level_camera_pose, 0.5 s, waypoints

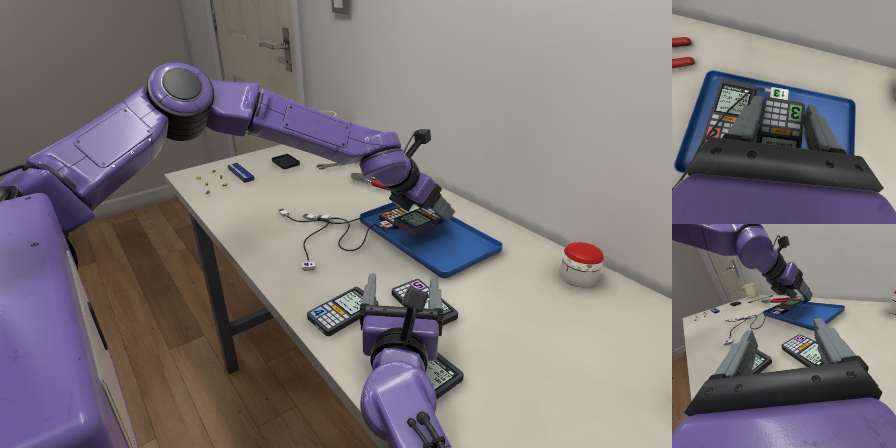R 81 436 555, 15 0 99, 99 0 -15, 80. L 182 457 839, 57 72 39, 57 0 -82, 59. Camera 1299, -2 50 86, 100 4 0
R520609389515500599599500485080 L545614460557572539557500418059

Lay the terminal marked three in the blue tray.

R520609388515500599599500485080 L546617461558572538555500416049
